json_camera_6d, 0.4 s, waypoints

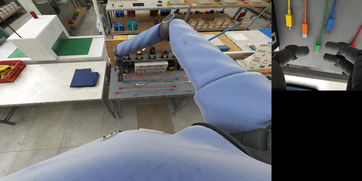R -184 -147 1052, -12 52 85, 19 85 -49, 32, tips 0 -28 159, 15 27 160, -15 26 160. Base. Camera 877, 0 -52 -85
{"arm": {"position": [-0.184, -0.147, 1.052], "rotation": [0.975, -0.101, 0.196, 0.187, 0.851, -0.491], "gripper": 0.032, "thumb": [0.000, -0.028, 0.159], "index": [0.015, 0.027, 0.160], "middle": [-0.015, 0.026, 0.160]}, "base": [0.000, 0.000, 0.000]}

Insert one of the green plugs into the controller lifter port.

{"arm": {"position": [-0.189, -0.139, 1.063], "rotation": [0.953, -0.181, 0.244, 0.280, 0.836, -0.473], "gripper": 0.032, "thumb": [0.000, -0.028, 0.159], "index": [0.015, 0.027, 0.160], "middle": [-0.015, 0.027, 0.160]}, "base": [0.000, 0.001, 0.000]}
